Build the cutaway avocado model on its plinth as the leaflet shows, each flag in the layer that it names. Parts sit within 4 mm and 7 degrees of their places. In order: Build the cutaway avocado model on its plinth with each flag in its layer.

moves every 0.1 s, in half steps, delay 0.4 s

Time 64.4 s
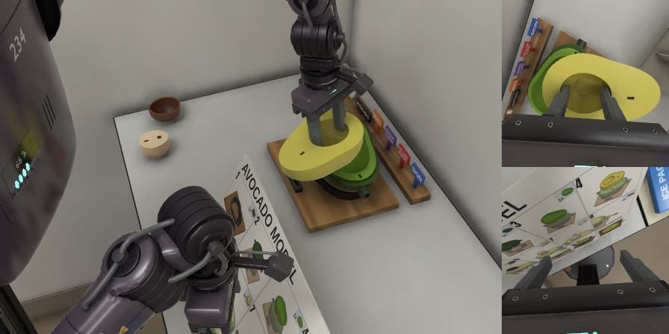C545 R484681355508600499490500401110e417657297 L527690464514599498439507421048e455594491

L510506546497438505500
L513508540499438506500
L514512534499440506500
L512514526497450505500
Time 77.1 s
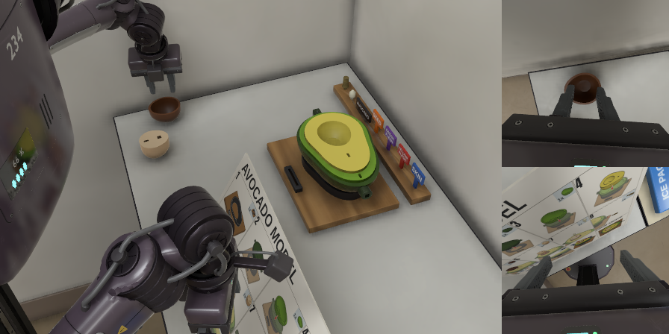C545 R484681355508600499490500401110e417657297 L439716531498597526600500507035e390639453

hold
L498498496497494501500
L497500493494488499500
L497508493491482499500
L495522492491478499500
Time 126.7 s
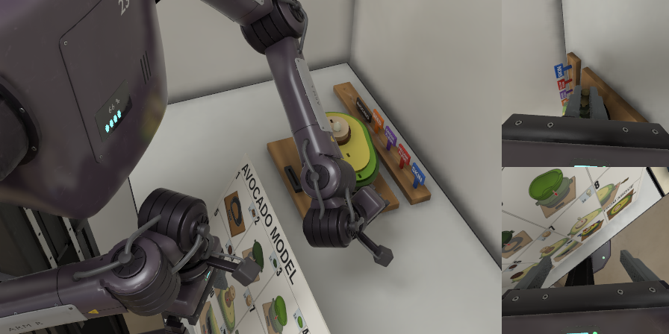C545 R476690364508600497469500405110e393649338 L549719439549558565438576479012e502638475

L495498509
hold
hold
L498500499500500500510
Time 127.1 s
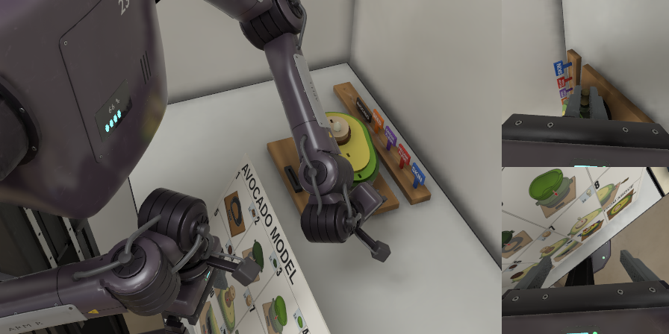C545 R476690364508600497469500405110e393649338 L548719442549558565438576479012e501637477

hold
L498498499
hold
hold
hold
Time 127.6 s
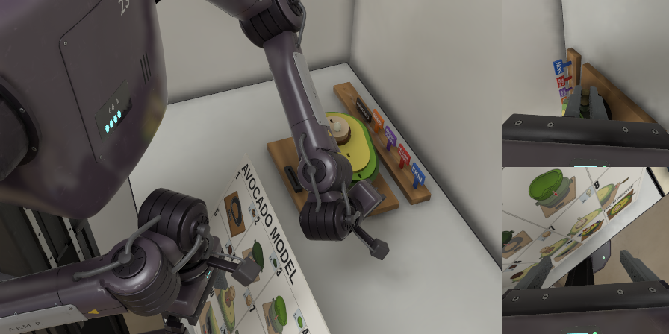C545 R476690364508600497469500405110e393649338 L548719442549558565438576479012e501637478

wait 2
L491490490
L485484482
L480480478
L480478478498498499500
L486486485491488497500
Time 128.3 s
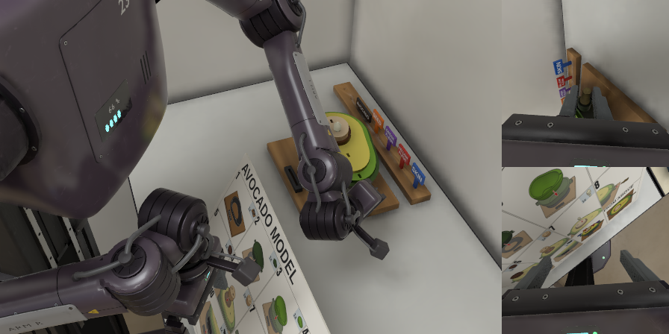C545 R476690364508600497469500405110e393649338 L548719442549558565438576479022e501637478

L493494491479478493500
L496500494466472488500
L500498494457470485528
L508496494451476481500
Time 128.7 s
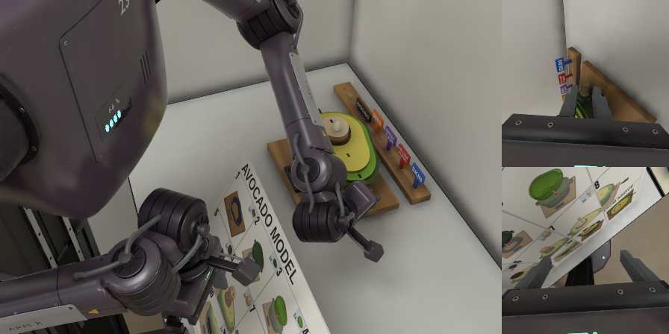C545 R475690364508600497469500405110e393649338 L544715438548559565438575477022e499638478

L518496496449486476500
L530494500448496474500
L540492507448504474500
L551488518446510477500e505416565
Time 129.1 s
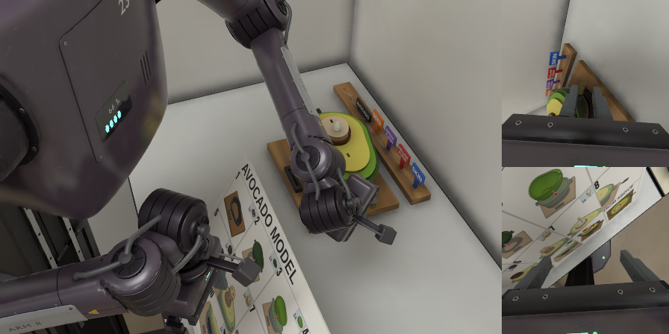C545 R476690364508600497469500405110e393649338 L545715436541572556453569445022e493637484

L560484529447512482500e494416561
L565482544449500493500e489428549
L565482556456486506500e495442534
L554486559464472517500
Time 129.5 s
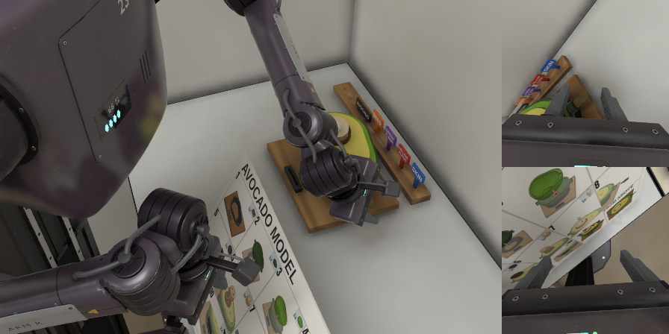C545 R476690364508600497469500405110e393649338 L552714437555579526466550420050e493623498

L540490556472460526500
L529496552479452529500
L520500547485450531500
L510508537490450530500
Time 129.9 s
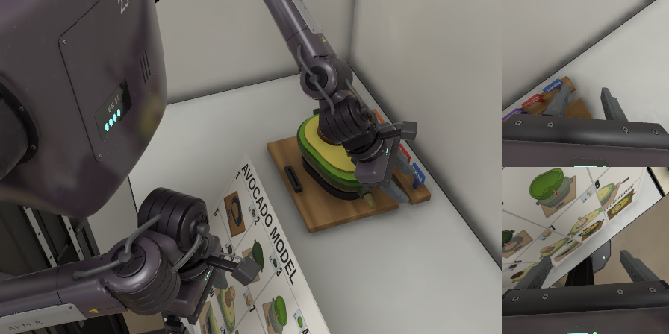C545 R475690364508600497469500405110e393649338 L567710448557582500472519406050e492610505

L506512532492452529500
L500518523495464521500
L499522516497476516500
L497518508499486508500
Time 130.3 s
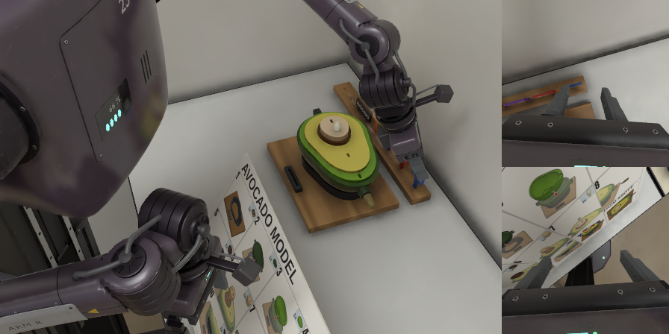C545 R476690364508600497469500405110e393649338 L573710459537593503505501400050e496614502

L497510501
L498504499
L498500499500500500500
hold
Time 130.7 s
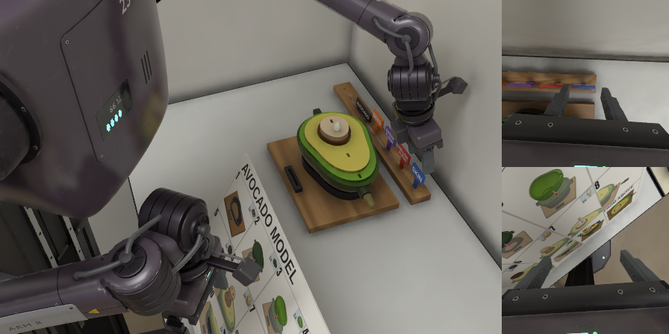C545 R476690364508600497469500405110e393649338 L574715464521598506530500404050e499620496

L498498499
hold
L498500499498500506500
L498506499497500509500
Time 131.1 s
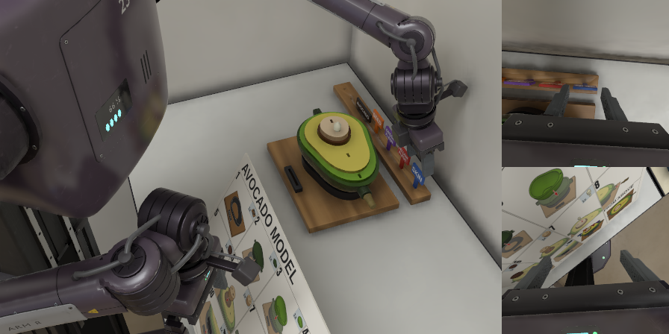C545 R476690364508600497469500405110e393649338 L574716464521598507531500405050e500620496

L498518499497500508500
L497528497
L496528499
L498522499500500500460
L497512501502498501460
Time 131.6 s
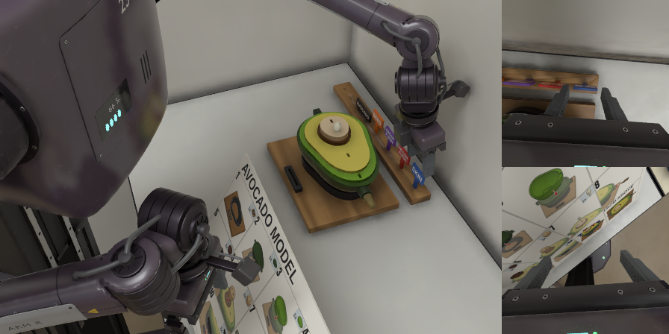C545 R476690364508600497469500405110e393649338 L574717464516599505531500405050e501622493

L499504497500500500460
hold
L496500499500500500460
L496500499500500500490
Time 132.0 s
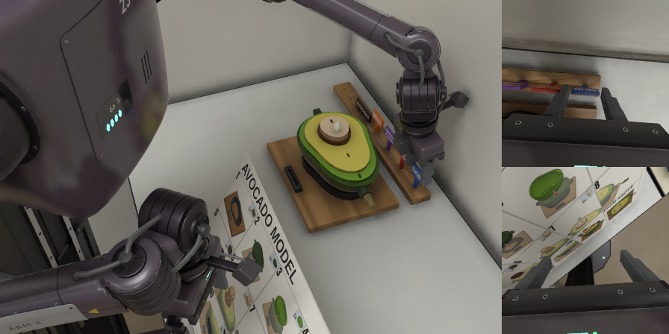C545 R476690364508600497469500405110e393649338 L574723464515599505531500405050e502624491

L496500501500500500490
L496500501500500500490
hold
hold
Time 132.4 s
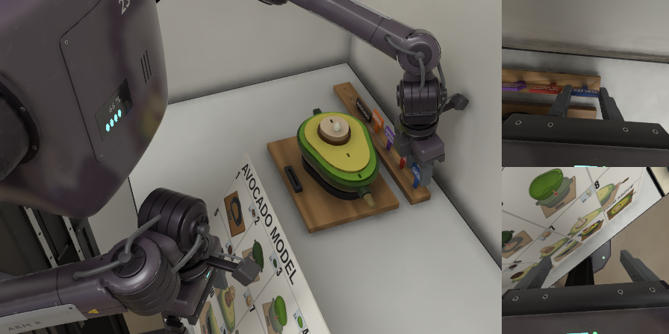C545 R475690364508600497469500405110e393649338 L574724464515599505531500405043e502624491

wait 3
L498490499
L498482499
L498476499
L496472499
L494456504
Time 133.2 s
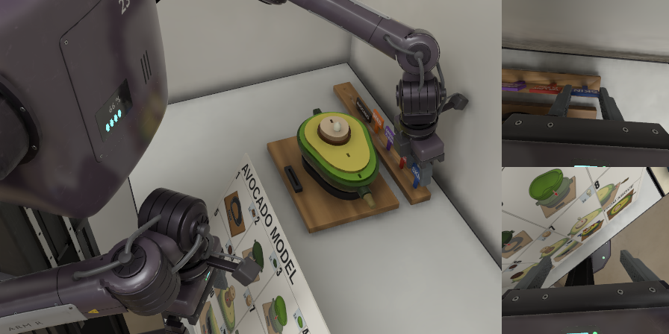C545 R476690364508600497469500405110e393649338 L574723464515599505531500405043e502624491

L489438509
L473426522e486452542
L459420539e475432555
L446428553
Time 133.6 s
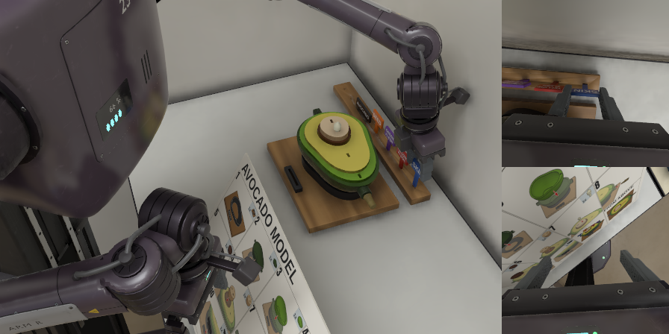C545 R476690364508600497469500405110e393649338 L574718464515599505531500405043e501621494

L437438561
L429452564
L427462566
L423474564
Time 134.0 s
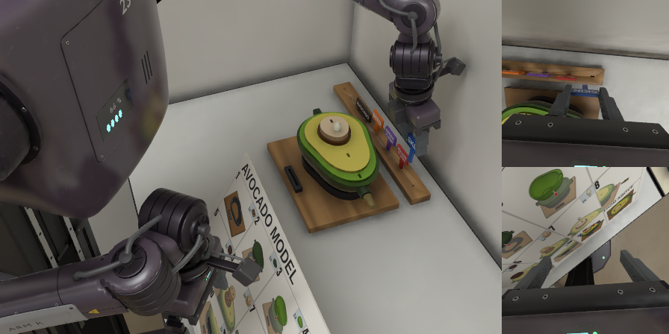C545 R476690364508600497469500405110e393649338 L568702471516599505531500405043e495607505

L420486566
L418500567
L418510565
L429520554
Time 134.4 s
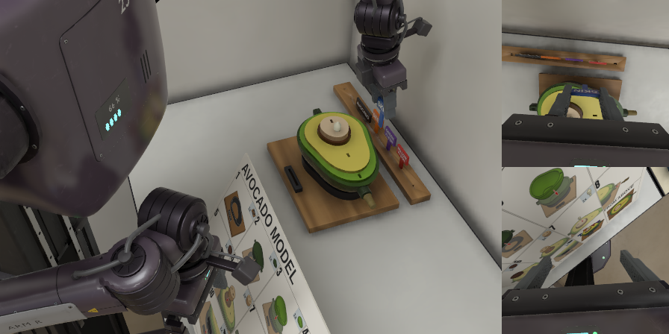C545 R475690364508600497469500405110e393649338 L552693485515599505531500405043e489576512

L441526543500498500500
L459524526
L476518515
L485512507
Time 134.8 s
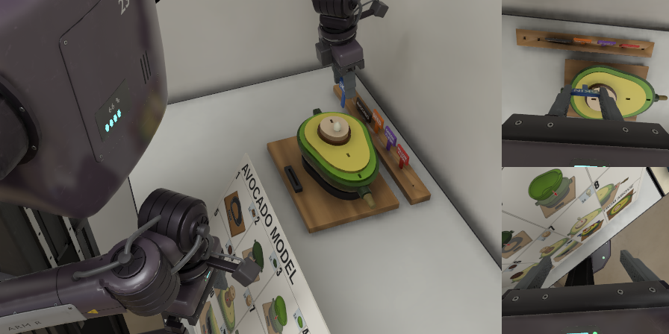C545 R475690364508600497469500405110e393649338 L535694499515599505531500405043e487560509

L491508501
L494504500
L494502500
hold
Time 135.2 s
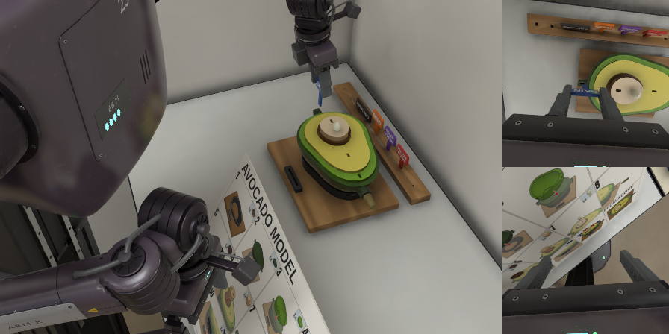C545 R476690364508600497469500405110e393649338 L527699505515599505532500405043e487561509

hold
hold
L499500497499500496500
L499502497501498490500
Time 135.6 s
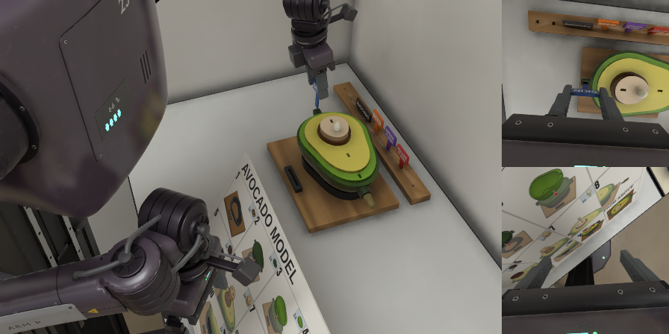C545 R476690364508600497469500405110e393649338 L526700505515599505532500405043e487562510

L499506497
L496510499501498496500
L498510499
L500508500
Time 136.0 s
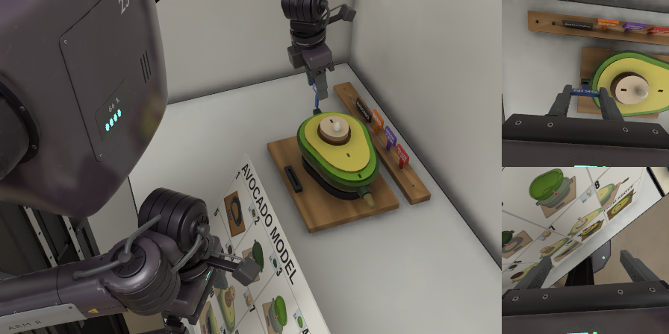C545 R476690364508600497469500405110e393649338 L526701505518598505532499405043e487562510

L499508497
L499512497
L499512497498500499500
hold
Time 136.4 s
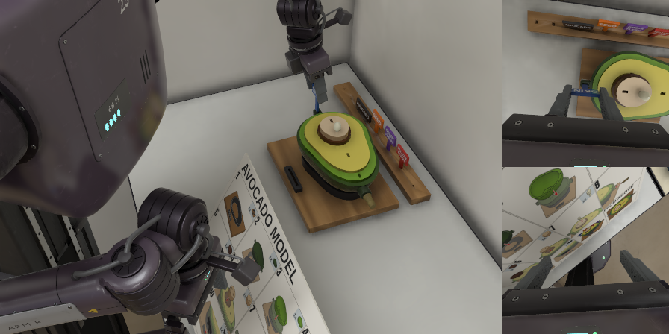C545 R475690364508600497469500405110e393649338 L526703505519598506533499406043e487563510

hold
hold
L498506495
hold
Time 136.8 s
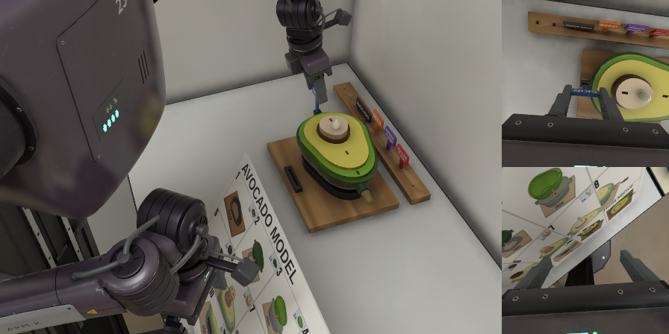C545 R475690364508600497469500405110e393649338 L526703506520598506533499406043e487564510

hold
hold
hold
hold
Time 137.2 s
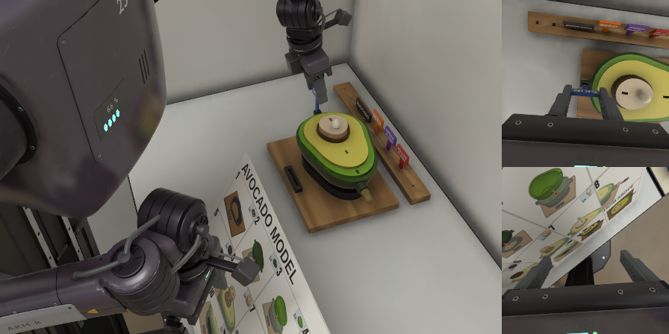C545 R475690364508600497469500405110e393649338 L526703506520598506533499406043e487564510

L498498495
L498490495
L498490499
L499490497
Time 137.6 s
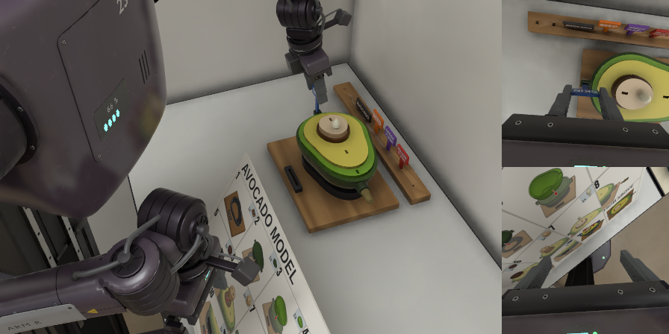C545 R475690364508600497469500405110e393649338 L526703506520598506533499406043e487564510

L497490497
L496492499
hold
L498496499
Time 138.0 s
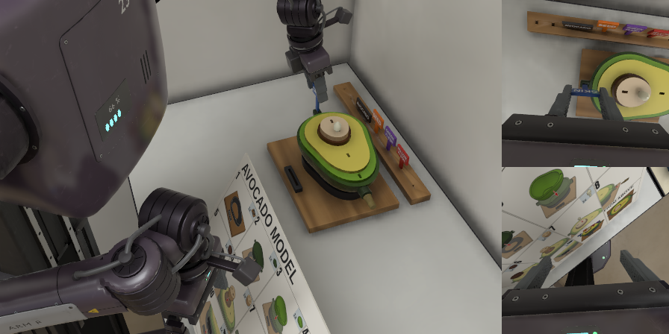C545 R476690364508600497469500405110e393649338 L526702505520598505533498406043e487562510

hold
hold
hold
hold
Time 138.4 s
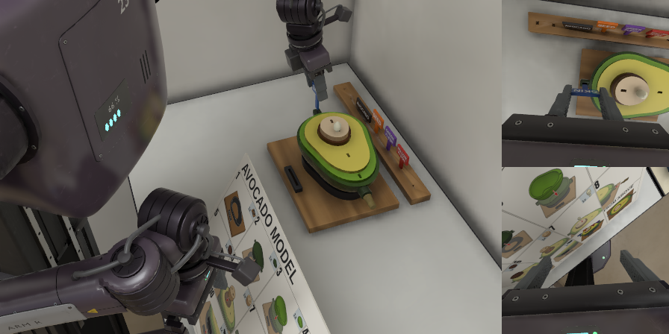C545 R476690364508600497469500405110e393649338 L526701505520598505533498406043e487562510

L501504498
L503510499
L500510500
L498508499
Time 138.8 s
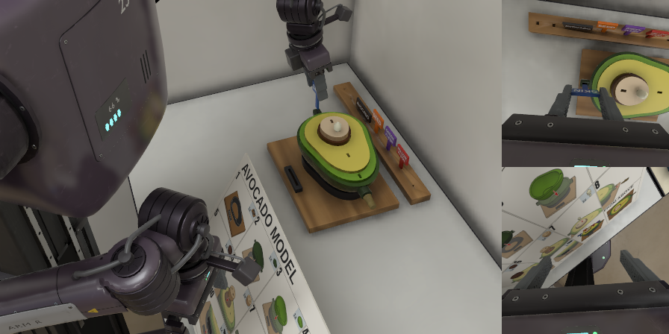C545 R476690364508600497469500405110e393649338 L526701505520598505533498406043e487561510

L496508499
L498506499
L498502499
L498500499
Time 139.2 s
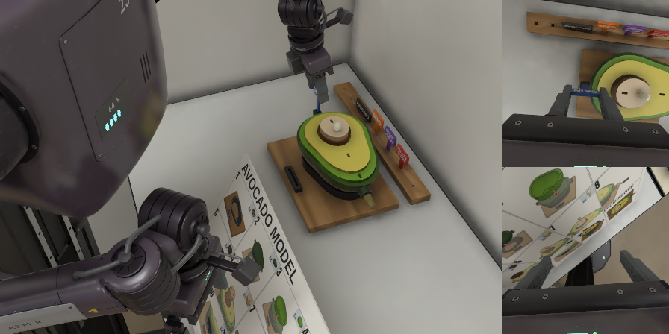C545 R476690364508600497469500405110e393649338 L526703505520598505533498406043e487564510

hold
hold
hold
hold
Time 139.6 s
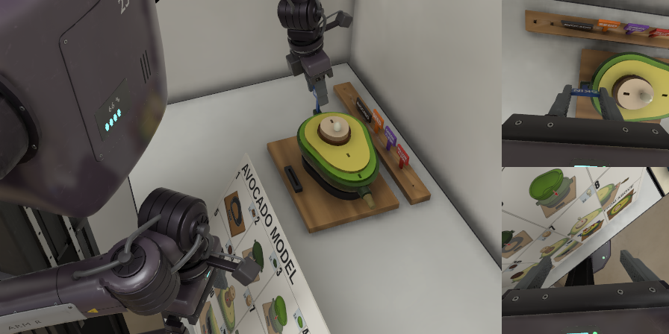C545 R476690364508600497469500405110e393649338 L526704505520598505533498406043e487565511

L499504497
L499510497
L498508499
L498504499500500500510
L498504499500500500506
hold
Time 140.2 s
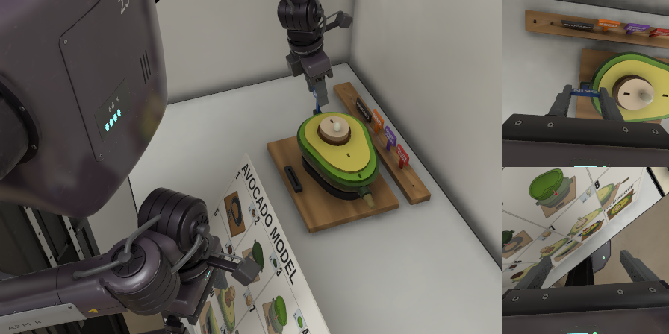C545 R476690364508600497469500405110e393649338 L527705505520598505533499406043e488567511

hold
hold
hold
hold
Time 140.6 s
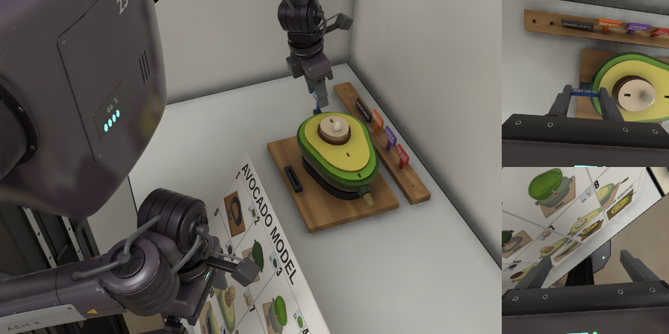C545 R475690364508600497469500405110e393649338 L527706505520598505533499406053e488567511

hold
hold
hold
hold
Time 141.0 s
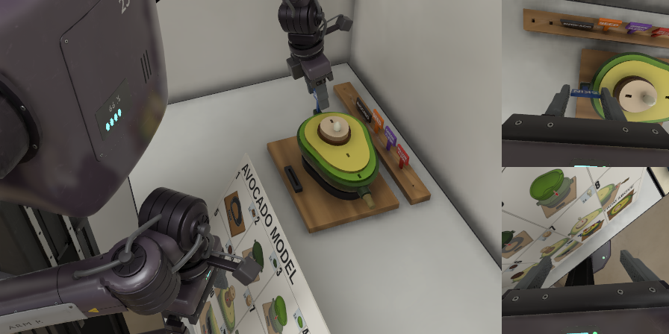C545 R476690364508600497469500405110e393649338 L527706505520598505533499406049e488567511

hold
hold
hold
hold
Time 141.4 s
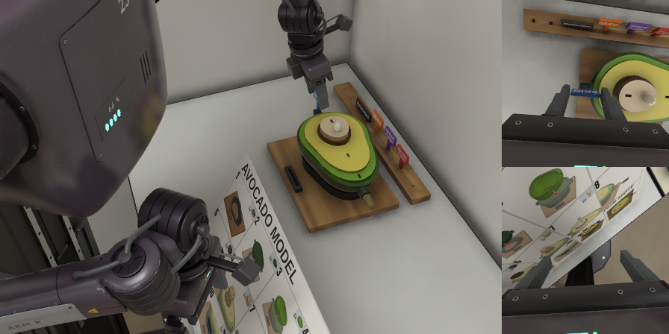C545 R476690364508600497469500405110e393649338 L527706505520598505533499406049e488567511

hold
hold
hold
hold
